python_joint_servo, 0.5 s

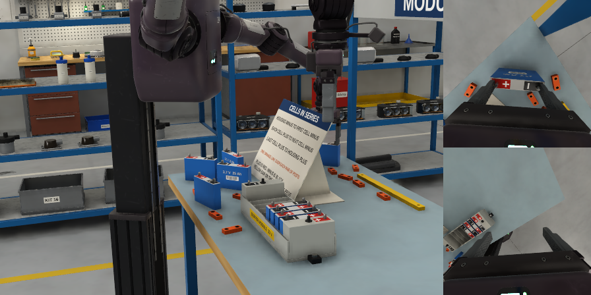R joints 151 55 -147 101 -83 29 121, 454 -378 417, 0 0 -100, 0 -100 0, 110. L joints 70 63 -119 30 -54 33 -36, 386 700 97, 0 0 -100, 96 -29 0, 95. Torso joints 922. Base. Camera 508 -1556 638, -22 95 -24, 98 22 -3
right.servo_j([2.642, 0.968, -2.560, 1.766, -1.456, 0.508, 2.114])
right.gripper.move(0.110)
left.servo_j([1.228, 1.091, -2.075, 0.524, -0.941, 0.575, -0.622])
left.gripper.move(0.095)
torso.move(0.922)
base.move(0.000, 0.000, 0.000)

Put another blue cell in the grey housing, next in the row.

right.servo_j([2.646, 0.964, -2.570, 1.762, -1.450, 0.513, 2.111])
left.servo_j([1.576, 1.314, -2.068, 1.118, -1.119, 0.209, -0.712])
left.gripper.move(0.086)
